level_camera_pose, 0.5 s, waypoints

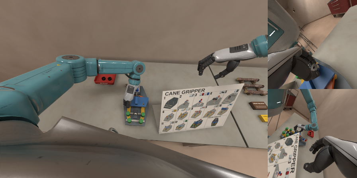R 317 313 276, 0 100 0, -89 0 45, 44, tips 15 17 124, 24 76 125, 7 76 125. L -30 552 259, 0 100 -4, 29 4 96, 22, tips 15 -28 125, 23 -65 125, 6 -64 125. Base. Head 16 57. Camera 1424, 0 84 54, 100 0 0
R579578319500600500411500545044t500500500i500500500m500500500 L492638315500600496529504596022t500500500i500500500m500500500 B500500500 E500500

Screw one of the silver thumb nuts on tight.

R579578319500600501411500545044m500501500 L492638315497600498585504553007t500480493i499509497m499510495
